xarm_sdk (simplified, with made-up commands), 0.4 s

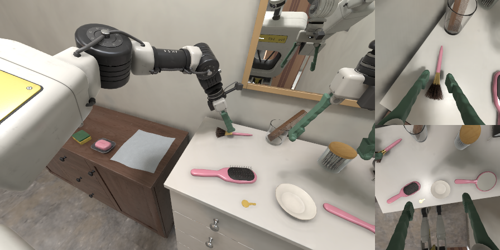R 570 -158 233, 0 0 -100, 0 -100 0, 124. L 777 84 61, 17 -42 -89, -92 -39 0, 42. Camera 205 35 484, 72 32 -61, 41 -91 0
right.set_servo_cartesian([570.2, -157.7, 232.7, 180.0, 0.0, 0.0])
right.set_gripper_position(850)
left.set_servo_cartesian([777.0, 83.9, 60.7, 179.9, -27.0, -67.1])
left.set_gripper_position(288)

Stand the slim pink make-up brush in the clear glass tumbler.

right.set_servo_cartesian([570.0, -157.6, 232.8, 180.0, 0.0, 0.0])
left.set_servo_cartesian([778.1, 80.4, 40.4, 179.9, -27.0, -67.1])
left.set_gripper_position(261)
